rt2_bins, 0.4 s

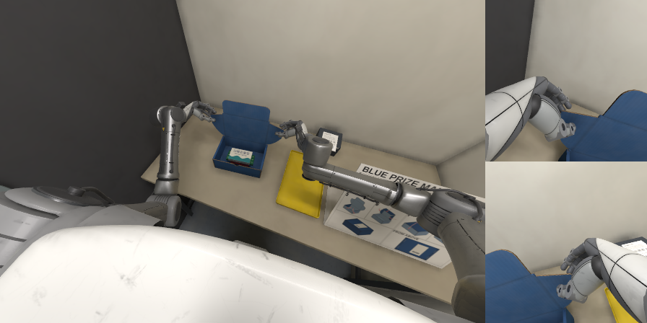R 660 4 975, 29 76 -58, 93 -36 0, 30, tips 15 27 134, 25 74 135, 6 73 135, -11 74 131. L 662 327 973, 32 -75 -58, -92 -39 0, 30, tips 15 -28 134, 25 -74 135, 6 -74 135, -11 -74 131. Base. Head 16 57. Camera 123 20 1498, 53 16 -84, 28 -96 0

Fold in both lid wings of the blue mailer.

0 128 131 128 128 128 128 182 128 128 128 128 128 128 128 128 128 128 128 128 128 125 128 128 128 128 181 128 128 128 128 128 128 128 128 128 128 128 128 128 128 128 128 128
